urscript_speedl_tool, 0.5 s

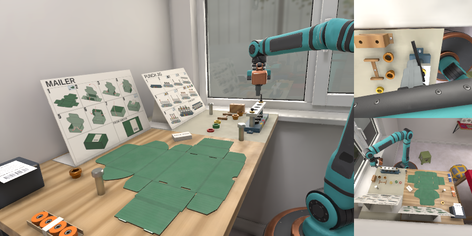R 411 210 1130, 0 100 0, 95 0 -31, 0. Camera 331, -2 27 96, 100 7 0

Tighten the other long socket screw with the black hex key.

speedl(in_tool([-0.003, -0.005, -0.026, 0.00, 0.00, 0.00]), a=5)
rq_move(254)
